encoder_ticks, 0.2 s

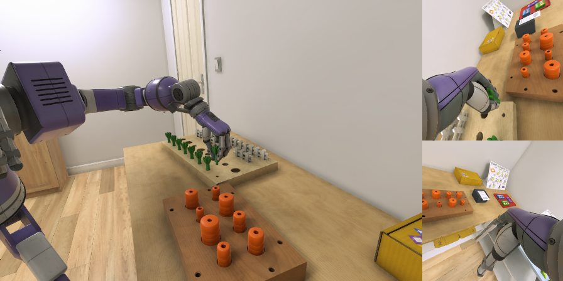R joints 157 20 -79 131 -87 100 -70, 355 16 282, 0 0 -100, 100 0 0, 96, tips 15 -12 123, 21 106 124, 4 106 125, -13 107 122. L joints -32 73 72 113 78 -60 12, 426 486 118, 1 0 -100, -100 -7 -1, 4, tips 15 -36 124, 24 -56 125, 6 -55 125, -10 -40 61. Torso joints 307. Base. Camera 781 -59 391, -53 78 -32, 84 55 -5
3830,2280,1149,3539,1057,3185,1257,96,15,-12,123,21,106,124,4,106,125,-13,107,122,1680,2882,2869,3331,2938,1362,2187,4,15,-36,124,24,-56,125,6,-55,125,-10,-40,61,307,0,0,2048

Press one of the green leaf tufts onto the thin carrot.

3829,2281,1149,3539,1057,3185,1257,96,15,-12,123,21,106,124,4,106,125,-13,107,122,1697,2958,2860,3327,2988,1358,2152,0,17,-50,119,22,-49,123,6,-50,122,-10,-40,60,307,0,0,2048
